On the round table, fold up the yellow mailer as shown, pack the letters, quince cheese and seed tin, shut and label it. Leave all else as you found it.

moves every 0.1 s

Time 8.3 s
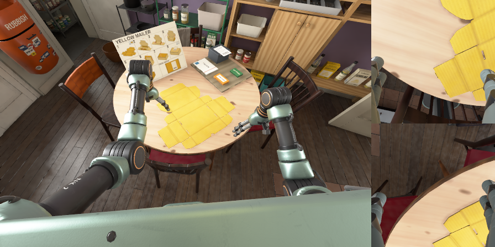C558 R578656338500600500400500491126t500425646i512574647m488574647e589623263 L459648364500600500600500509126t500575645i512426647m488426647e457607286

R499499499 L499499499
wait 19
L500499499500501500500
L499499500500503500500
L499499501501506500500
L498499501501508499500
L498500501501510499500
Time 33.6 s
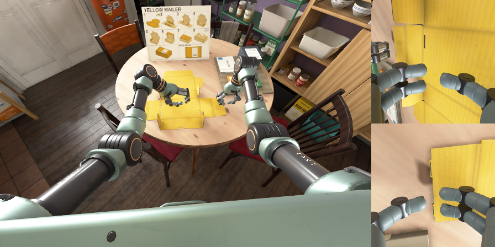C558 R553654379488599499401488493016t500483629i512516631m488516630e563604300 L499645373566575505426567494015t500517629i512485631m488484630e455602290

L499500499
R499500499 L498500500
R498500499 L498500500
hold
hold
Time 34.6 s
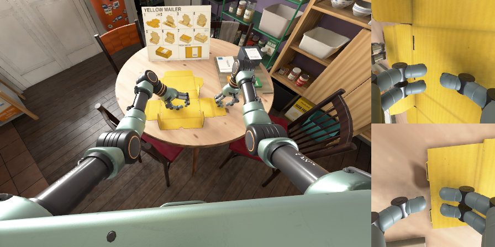C558 R552657379488599499401488493016t500483629i512516631m488516630e562605300 L499652373567574504426567495015t500517629i512485631m488484630e453601291

R500506498 L499515499501500500500
R500505499 L500515498
R498504500 L500514497
R495502501 Lt500506504
R491502501 Lt500509506
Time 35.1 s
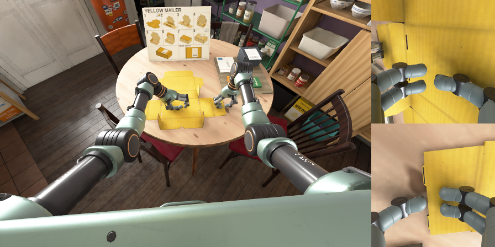C558 R550660380488599499401488493016t500483629i512516631m488516630e561605301 L498655375566575505425566495008t500510625i512485631m488484630e453601293

R489500500 Lt500511507
R491500500 Lt500512507
R494500500 Lt500513507
R496498500t500504499 Lt500514508
R496496500t500506499 Lt500515508
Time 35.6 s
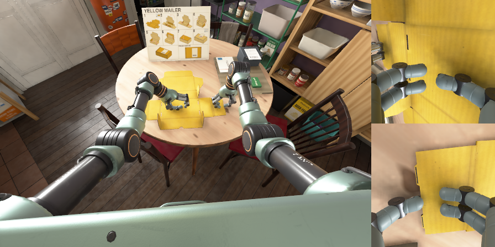C558 R548659380488599500401488493020t500479631i512516631m488516630e559605301 L498655375565576506425566495011t500512627i512485631m488484630e453600294

R496494500499500501500 Lt500515508
R496492500t500508497 Lt500516507
R495490500500500502500 Lt500516507
R493489500500500502500t500509495 Lt500516507
R490488500500500502500 Lt500516507
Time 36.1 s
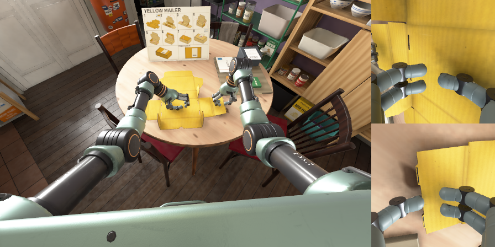C558 R548654380487599500401487493018t500480631i512516631m488516630e559605302 L498655375565576506424565495013t500515629i512485631m488484630e453600294

R487486500499500503500t500509495 Lt500516506
R484486499499499504500t500509495 Lt500517506
R482487499499499504500
R479489499499500504500t500508497
R478492499499500505500 Lt500516506
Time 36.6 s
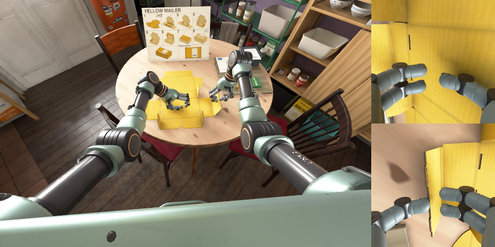C557 R541647380481598499402481493010t500488625i512516631m488516630e558603303 L498654375565576506424565495015t500516629i512485631m488484630e453600294

R477495499499500505500t500503501
R478497499499500504500t500500502
R479499499499500504500t500498503 L498515497
R483502499500500503500t500496504 Lt500516505
R489506500t500495504 Lt500515505
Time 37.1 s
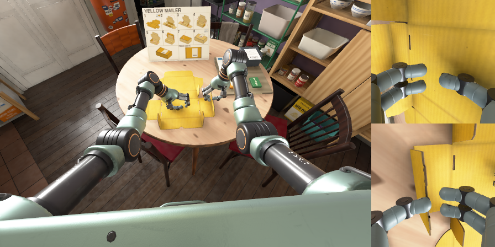C557 R532645379475597499403475493010t500489627i512516631m488516630e554603303 L499654375565576506425565495015t500516629i512485631m488484630e453600294

R496510500t500495504
R502513501t500494504
R507516501t500492505
R505511501t500494503 Lt500515505
hold
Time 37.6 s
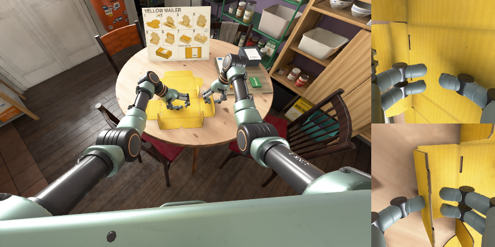C557 R533650379475597499404475493018t500481631i512516631m488516630e555604302 L499654375565576506424565495014t500516628i512485631m488484630e453600294

hold
hold
Rt500502498i500495500m500495500
Rt500503498 Lt500515506
Ri500495500 Lt500514506
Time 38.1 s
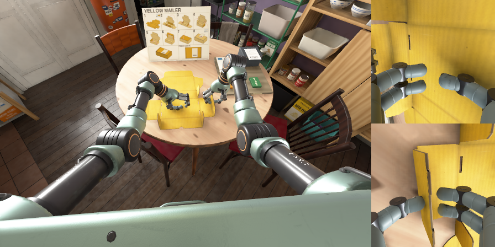C557 R533650379475597499404475493014t500481630i512512631m488512630e555604302 L499654375565576506424565495014t500516628i512485631m488484630e453600294

Ri500495500m500495500
Rt500501499i500495500m500495500
Ri500495500m500495500
Ri500496500m500495500
Rt500504499i500499499m500499499
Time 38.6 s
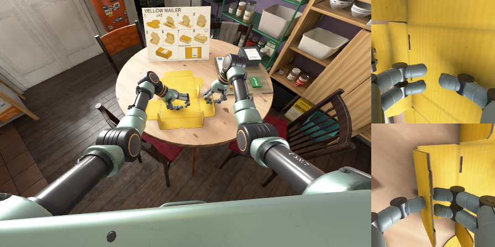C557 R533650379475597499404475493006t500482629i512505631m488505630e555604302 L499655375565576506424565495014t500515628i512485631m488484630e453600294

Rt500508496i500497497m500498497
Rt500512494i500494495m500495496 Lt500513506
Rt500512493i500493495m500493495
Rt500513494i500491495m500491496
R500500502
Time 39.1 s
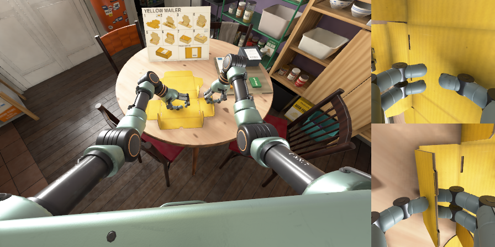C557 R534650379475597499403475493002t500486628i512504629m488505629e555604302 L498655375565576506424565495014t500515628i512485631m488484630e453600294

R502500503499499499500
R503497504499499497500
R500491504500500496500t500512493m500493496
R495485503501500495500
R491482502501500495500 Lt500512506
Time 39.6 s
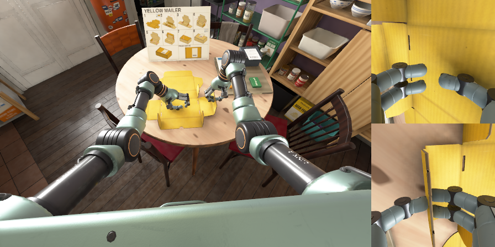C558 R534646379482598499402481493000t500487629i512503629m488503628e553603303 L498655375565576506424565495014t500515628i512485631m488484630e453600294

R489482502500500496500
R488483502500500497500
R487485502500500498500
R486488501
R487491501t500512492i500494497m500494497
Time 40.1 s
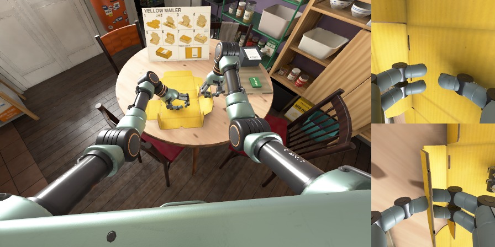C557 R529638379486599499401486493000t500487629i512503629m488503629e548600304 L498655375565576506424565495013t500515628i512485631m488484630e453600294

R492496501500500500500
R496499502
hold
hold
R500501501500500500500
hold
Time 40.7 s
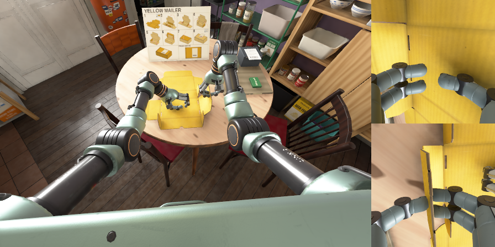C557 R528638379486599499401486493000t500487629i512503629m488503629e547600304 L498655375565576506424565495013t500515628i512485631m488484630e453600294

R499501501
Lt500513506
hold
R500501501 Lt500514506
R500501501500500500500
hold
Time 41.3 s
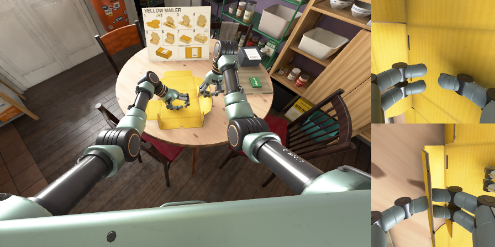C558 R529638379487599499401487493000t500487629i512503629m488503629e547600304 L498655375565576506425565495013t500515628i512485631m488484630e453600294

hold
Rt500511493i500494497m500495497
R498500501t500505497i500497499m500498499
R497500502499500501500t500499500i500501500m500501500
R497500502t500498500i500502500m500502500
Rt500497500i500503500m500503500
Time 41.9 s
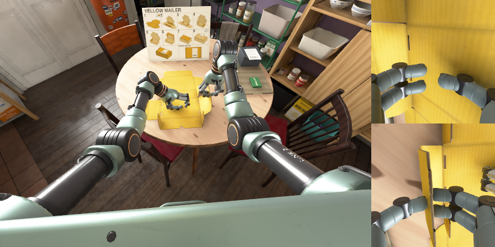C558 R528638379486599498401486493003t500485630i512504630m488505629e547600304 L499655375565576506425565495013t500515628i512485631m488484630e453600294

Rt500496500i500504500m500504500
Rt500495500i500510501m500509501
R500501501t500496500m500508501
Rt500497500m500507501
Ri500503500
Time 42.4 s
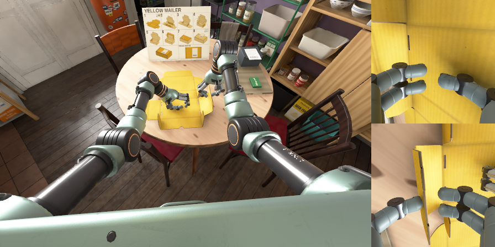C558 R528638379486599498401486493019t500478630i512514630m488514630e547600304 L499655375565576506425565495013t500515628i512485631m488484630e453600294

Rt500500499
Rt500501499i500501500
R500500501
R503496501t500502499
R507490502 Lt500515506
R511482502t500502500
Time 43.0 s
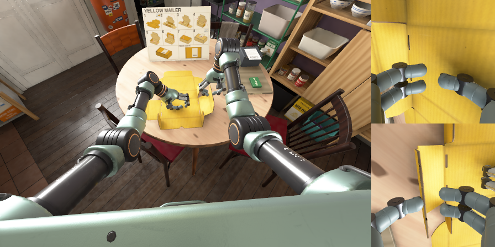C558 R530635379486599499401486493019t500480629i512515630m488515630e548599305 L499655375565576506425565495013t500515628i512485631m488484630e453600294

R511475502 L500513496
R498480501500500504500t500502500 L499503497
R478492499499500509500t500503500 L498489497499500497500
R463500496499499514500 L491478498499500499500
R457501493499499516500 L481471498500500503500t500506501
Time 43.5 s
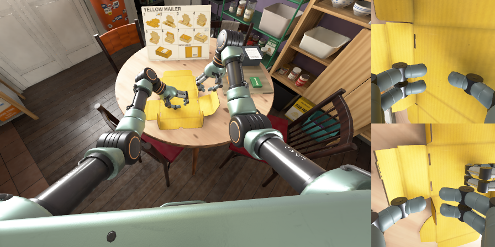C558 R521629377472596497404472492015t500483629i512515630m488515630e548598304 L496649373565576505424565494027t500528634i512485631m488484630e454602290

R457502492499500516500 L468476497500500508500t500492497
R459506493499500516500 L457488497499500512500t500489496
R461513495499500515500 L449496499499500514500t500490497
R464520496499500514500 L448499499499500515500
R464525495499500514500 L447502498499500516500
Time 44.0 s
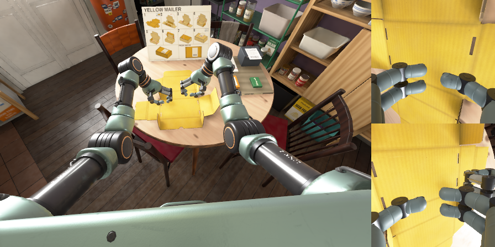C558 R500635375448585495415447493015t500483629i512515630m488515630e544601301 L473645373546589504411546493016t500517630i512485631m488484630e447602291

R466526495500500514500 L448505497499500515500
R471526495500500512500 L450508497499500513500
R475527495499500511500 L450511496499500513500
R483527497500500508500 L449513495499500513500
R492526498 L451514495499500513500
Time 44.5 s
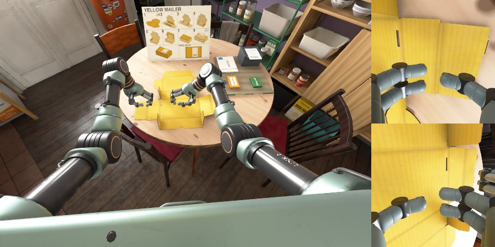C558 R487649373433574494426433494015t500483629i512515630m488515630e542603298 L446650371524597502403524493016t500517630i512485631m488484630e439603291

R499522498 L458516496499500511500
R501517498 L468519497499500509500
R501514499 L482519498500500506500
R500515498 L494516499
R500515498t500496503 L502511500
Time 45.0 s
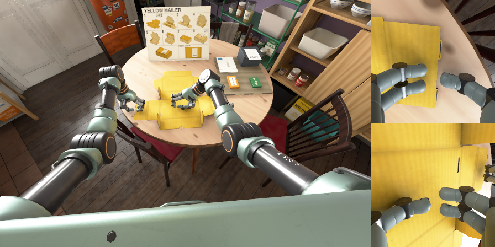C558 R487655375434575495426433493009t500489625i512515630m488515630e542603301 L434659371513599501401513493016t500517630i512485631m488484630e434603292

R499514498t500494505 L505507501
Rt500491507 L508503502
Rt500488508 L511501502
Rt500487508 L510501502t500499500
Rt500485508
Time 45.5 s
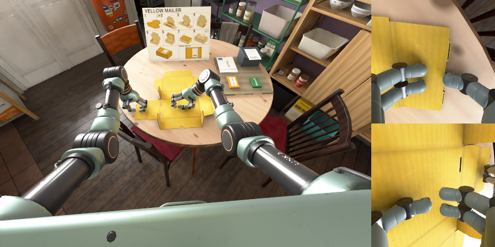C557 R488655375435576496425435494009t500489626i512515630m488515630e543602301 L437660372512599502401512492019t500521631i512485631m488484630e437603293

Rt500484508 L506501501t500495499
Rt500484508 L506498501t500494498
Rt500484508 L506496501t500493498
Rt500483508 L505494501t500492497
Rt500483508 L506491501500500498500t500491496
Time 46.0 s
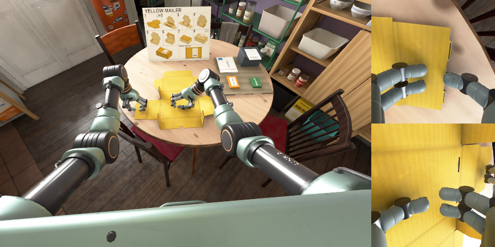C557 R487655375435576496424435494012t500486628i512515630m488515630e543602301 L437658372512599502401512492020t500521632i512485631m488484630e437603293

Rt500482508 L508489502t500490495
Rt500482508 L510487502500500497500
L513486502t500489494
L516486502500501497500t500489494
Rt500483506 L519487502499501496500t500489494
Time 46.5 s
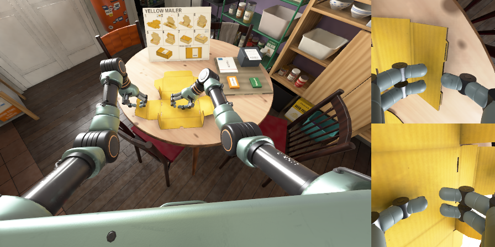C557 R487654376435576496424435494014t500484629i512515630m488515630e543602302 L440650373515599502402516492016t500517628i512485631m488484630e438603294

L522490502499501495500
L523492502499500494500t500493498
Rt500484505 L522495502500500495500t500498501
L522496503500500495500t500501503
L521499503500500496500t500503504
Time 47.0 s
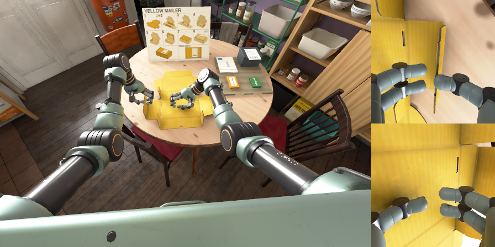C557 R487654375435576496424435494014t500484628i512515630m488515630e542602302 L450645373524597502403524493008t500510626i512485631m488484630e440602294

L519501503500500497500t500504504
L513505502500500498500t500505504
Rt500484505 L506508502t500505504
Rt500485505 L498512501t500506504
L493516501t500507504
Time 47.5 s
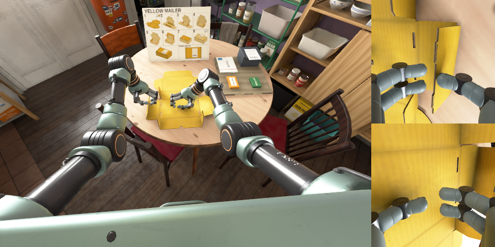C557 R487655375435576496425435494014t500485627i512515630m488515630e542602302 L453648373526597503404526493014t500515630i512485631m488484630e442602294

L493513501t500506503
hold
hold
Rt500485506
Lt500498499i500502500m500501500
Rt500486506 Lt500497498i500505500m500505500
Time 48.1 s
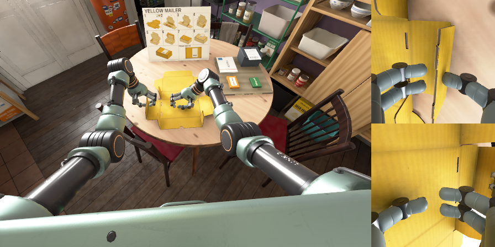C557 R487655375435576496424435494014t500485627i512515630m488515630e542602301 L452650373526597503404526493018t500519631i512485631m488484630e441602294

Li500505500
Lt500498499i500505500m500505500
Li500505500m500505500
Li500505500m500505501
Rt500487506 Li500505499m500505500
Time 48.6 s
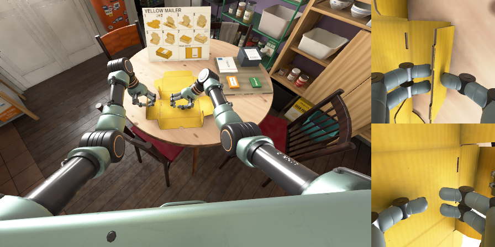C557 R487655375435576496424435494014t500485627i512515630m488515630e542602301 L452650373526597503404526493009t500518630i512492631m488492631e441602294

Lt500498499i500501499m500500499
Lt500495497i500502498m500501498
Lt500492496i500503497m500503497
Lt500494498i500502499m500502499
Rt500487506 Lt500494498i500504499m500503499
Lt500493497i500505498
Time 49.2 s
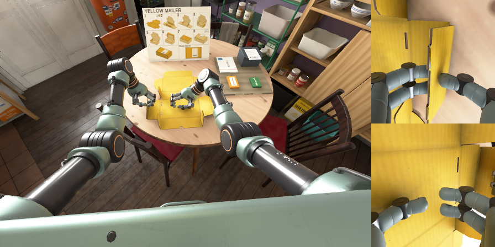C557 R487655375435576496424435494013t500485627i512515630m488515630e542602301 L452650373526597503404526493004t500515629i512494630m488494629e441602294

Rt500488506 L498501502499500501500i500506497m500505498
L494501504499500503500t500492496
L495496504499500504500t500491496i500506497m500505498
L500489504499500505500t500491495i500506497m500505498
L505484503500500505500t500491495i500506497
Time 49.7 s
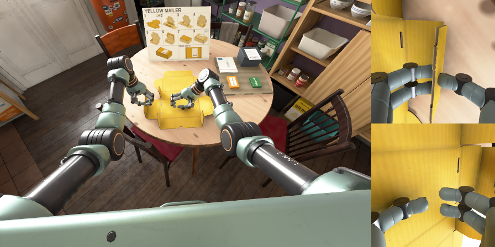C557 R487655375435576496424435494013t500486627i512515630m488515630e542602301 L450648374521598501403521492000t500513629i512496629m488496629e442601295

L509482503500500505500t500490495i500507497m500506497
L511483503499500504500
L513484503499500503500t500489494i500508496m500507497
L513487503500500502500
L513490503t500488493i500509495m500508496
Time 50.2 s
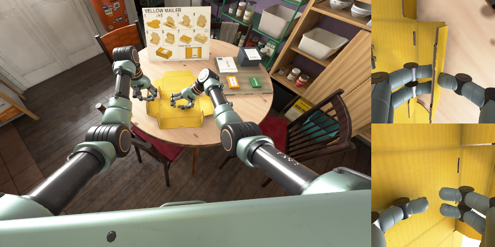C557 R487655375435576496424435493013t500486627i512515630m488515630e542602301 L455640374514599501401514492000t500514630i512497630m488496630e447598296

L510494503
L505498502t500487492i500510494m500508495
hold
hold
L500501502500500500500
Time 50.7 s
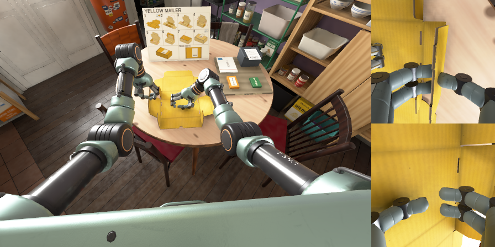C557 R487655375435576496424435493013t500486627i512515630m488515630e542602302 L457638374514599501401514492000t500514630i512497630m488496630e449598297

hold
hold
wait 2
L502502502t500493496i500505497m500504497
L503502502t500499500i500501500m500501500
L503502502499500499500t500502500i500499500m500499500
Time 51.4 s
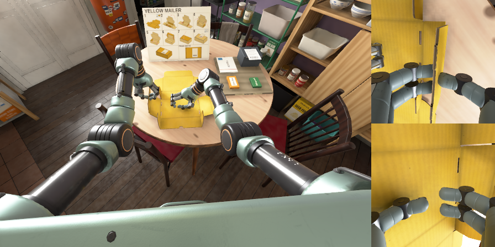C557 R487655375435576496424435493013t500486627i512515630m488515630e542602302 L457638374513599501401513492001t500514630i512497631m488496630e449598297

Lt500503500i500497500m500497500
Lt500503499i500496499m500496499
Lt500507500i500488500m500489500
Lt500509499i500487500m500487500
Lt500508500
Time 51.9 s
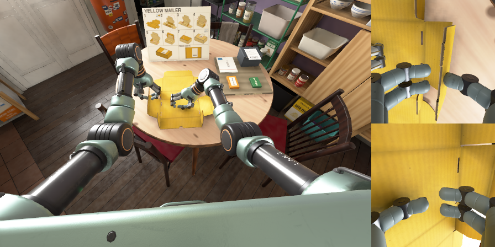C557 R487655375435576496425435494012t500486627i512515630m488515630e542602301 L457638374514599501401514492019t500523630i512487630m488487630e449597297

Lt500506500i500494500
Lt500503500
Lt500501500
Lt500498499
Rt500486506 Lt500497499
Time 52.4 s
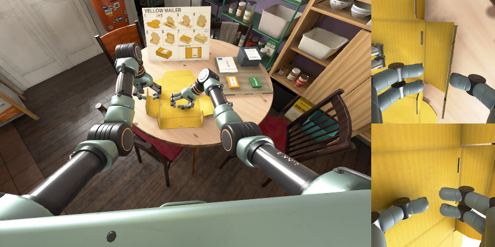C557 R487655375435576496425435494012t500486627i512515630m488515630e542602301 L457638374514599501401514492030t500528630i512481631m488481630e449597297

Lt500496499
hold
L501500502t500497499
L498497502t500497499
L493491501
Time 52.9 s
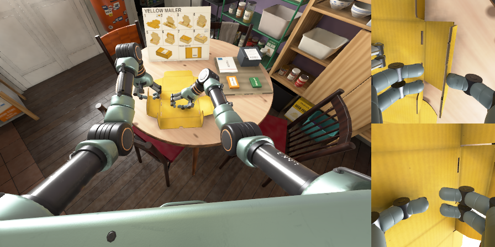C557 R487655375435576496425435494013t500486627i512515630m488515630e542602301 L457637374514599501401514492026t500524629i512481631m488481630e448597297

L489484500t500498500
L487477501
L495483494502500498500t500499501
L509497480506501493500t500497501
L521513465508501490500
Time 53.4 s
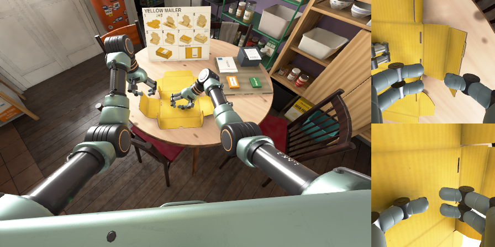C558 R487655375435576496424435494012t500486627i512515630m488515630e542602301 L455630371518598505402518493024t500522629i512481631m488481630e447601294

L525517460507501488500
L525518462505501488500
L524520464504501488500
L518523473502501490500
L510526486
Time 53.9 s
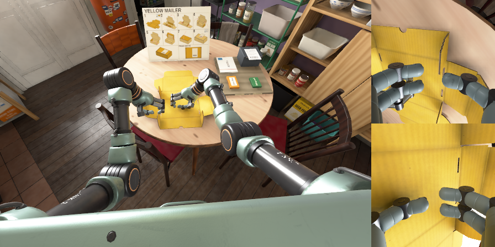C557 R487655375435576496425435493013t500486627i512515630m488515630e542602302 L467639352537592515407538497022t500520630i512481631m488481630e452620273

L504528495498500499500
L501528500498500500500
L500522501
L499512501499500500500
hold
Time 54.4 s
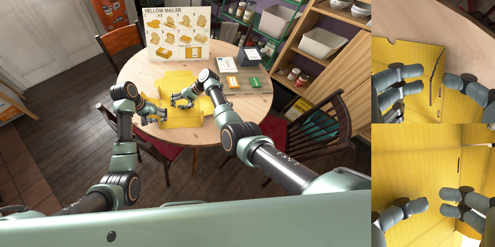C557 R487655375435576496425435493013t500486627i512515630m488515630e542602301 L469651350538592513408539497022t500520630i512481631m488481630e452622268

L500500502
Rt500485506
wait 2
L501501503
L502501504
hold
